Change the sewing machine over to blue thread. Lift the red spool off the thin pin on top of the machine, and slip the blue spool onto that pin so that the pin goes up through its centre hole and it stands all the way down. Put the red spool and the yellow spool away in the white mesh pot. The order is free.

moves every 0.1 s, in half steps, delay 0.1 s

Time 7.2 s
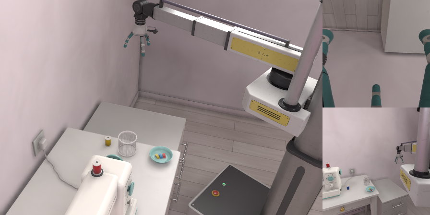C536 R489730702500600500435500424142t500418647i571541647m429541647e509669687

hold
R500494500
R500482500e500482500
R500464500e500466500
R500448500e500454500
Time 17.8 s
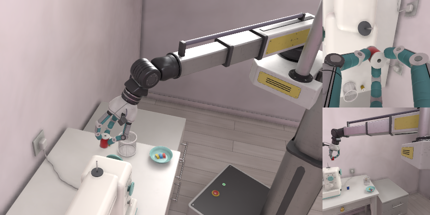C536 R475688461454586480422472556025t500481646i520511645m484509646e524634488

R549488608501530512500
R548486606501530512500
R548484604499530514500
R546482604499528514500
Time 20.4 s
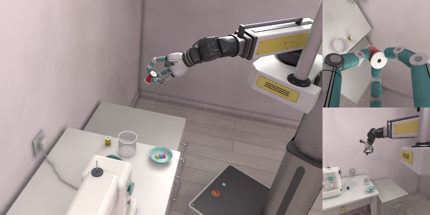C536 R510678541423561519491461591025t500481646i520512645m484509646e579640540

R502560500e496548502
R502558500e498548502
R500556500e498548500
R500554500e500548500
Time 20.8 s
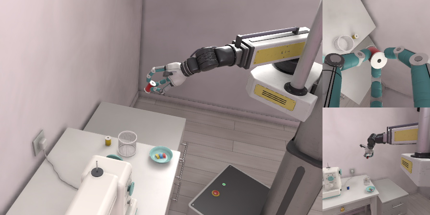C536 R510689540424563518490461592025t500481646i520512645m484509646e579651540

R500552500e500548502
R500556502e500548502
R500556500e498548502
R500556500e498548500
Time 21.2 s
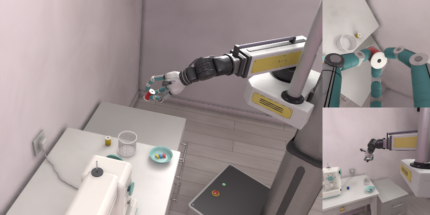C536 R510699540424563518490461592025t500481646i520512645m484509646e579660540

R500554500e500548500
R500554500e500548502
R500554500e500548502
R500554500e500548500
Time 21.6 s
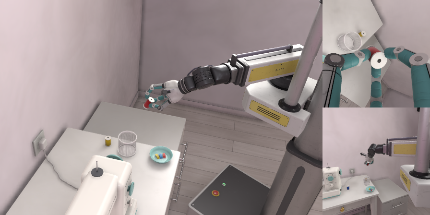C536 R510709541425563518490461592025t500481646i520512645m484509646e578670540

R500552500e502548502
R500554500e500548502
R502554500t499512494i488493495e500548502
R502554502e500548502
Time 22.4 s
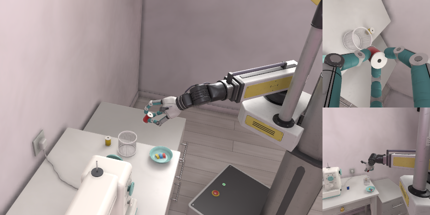C536 R510729541424563519490461592025t500481645i520512645m484509646e579690540

R500546500e502548500
R500538500e504544500
R500526500e504532500
R500514500e502516500
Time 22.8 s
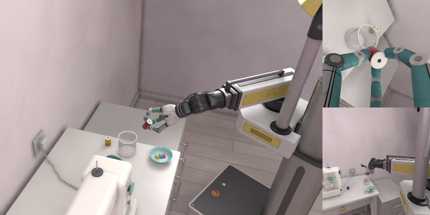C536 R510738541423562519491461591025t500481645i520512645m484509646e579700540

hold
hold
hold
R486504503498500498500
R471510507497500494500
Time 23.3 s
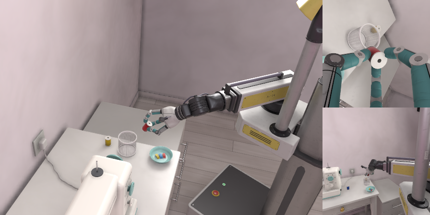C536 R510740541423561519491461591025t500481645i520512645m484509646e579702540

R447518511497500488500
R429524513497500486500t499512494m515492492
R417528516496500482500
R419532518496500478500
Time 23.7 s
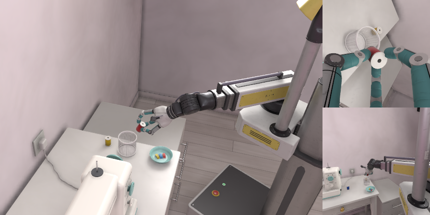C536 R501743542427567517488463592025t500481645i520512645m484509646e568702541

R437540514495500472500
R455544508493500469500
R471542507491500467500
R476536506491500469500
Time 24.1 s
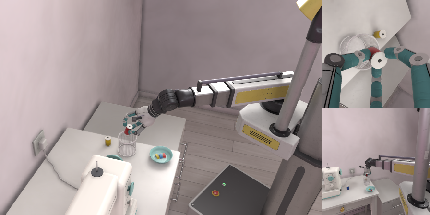C536 R488751545441579515482469594025t500481645i521512646m484510646e548702544

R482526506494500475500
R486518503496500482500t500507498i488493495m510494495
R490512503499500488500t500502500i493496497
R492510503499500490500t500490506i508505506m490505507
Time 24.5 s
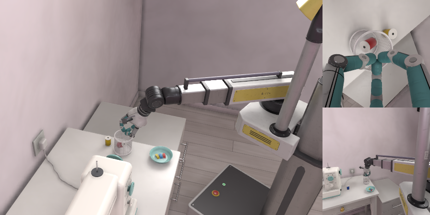C536 R484757546456589510477478595001t500491641i509505641m496503640e536702546

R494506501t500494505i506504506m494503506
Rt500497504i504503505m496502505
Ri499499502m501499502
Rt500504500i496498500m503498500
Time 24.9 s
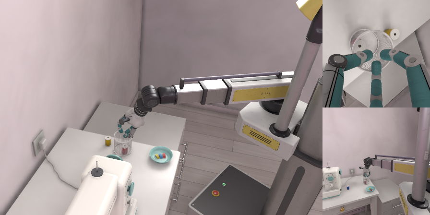C536 R483758546460591510476479595014t500485646i514508646m489507646e532702546

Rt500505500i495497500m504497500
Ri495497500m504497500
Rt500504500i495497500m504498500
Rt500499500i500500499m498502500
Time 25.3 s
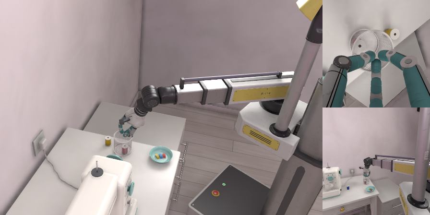C536 R483758546460591510476479595004t500490646i510506647m493504647e532702546

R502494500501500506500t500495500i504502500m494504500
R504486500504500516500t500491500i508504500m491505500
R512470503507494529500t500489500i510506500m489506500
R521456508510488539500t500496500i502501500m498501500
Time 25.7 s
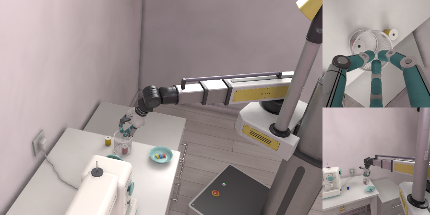C536 R483757546456589511477477595011t500487647i511506647m489507647e535702546

R534468523508470525500i501501500m499500500
R544496538506452503500t500499500i502501500m498501500
R547518548505440485500t500494500i506503500m494503500
R549524548502436480500t500491500i508505500m491505500
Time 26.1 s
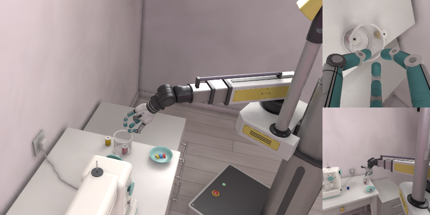C536 R489752550441580505464468588020t500482647i515509647m485509647e550702553

R547520546498434480500t500489500i510506500m490506500
R545516546494434482500t500489500i510506500m490506500
R532508545493434487500t500491500i509505500m492505500
R512500543489434493500
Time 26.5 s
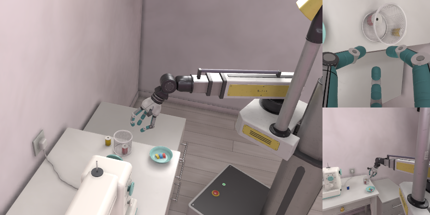C536 R499756559455587480426476563043t500470647i525515647m475514647e552702572

R480494538488434497500i503502500
R453488535484434500500
R425480531482434504500
R407474531479436508500
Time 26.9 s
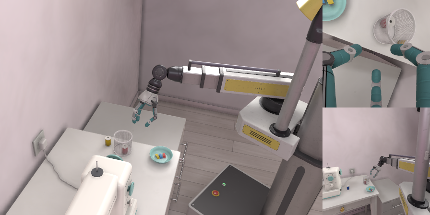C536 R497755566472585456405483526055t500465647i531518647m470517647e539702590

R396466528475438512500
R396460526471440515500
R400456526469446517500
R408454525470452519500
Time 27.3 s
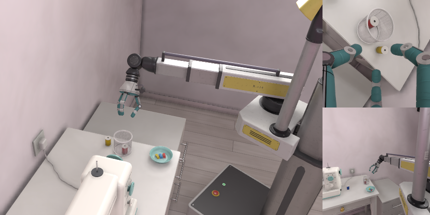C536 R478748571490574434404476487055t500465647i531518647m470518647e509702607

R427460519475464516500
R449470513481474512500
R473482507489486507500
hold
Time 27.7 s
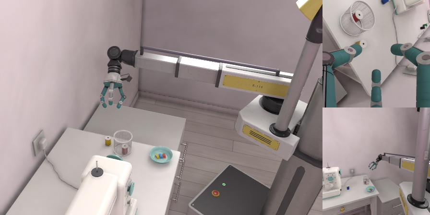C536 R464740575503561421413462468055t500465647i531518647m470518647e486702617

hold
hold
hold
R500504500
R500514500e500514500
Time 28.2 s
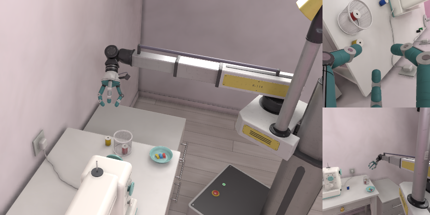C536 R462739575504559420415460467055t500465647i531518647m470518647e484702619

R500530500e500530500
R500546500e500542498
R500558500e502548496
R500562500e501548494
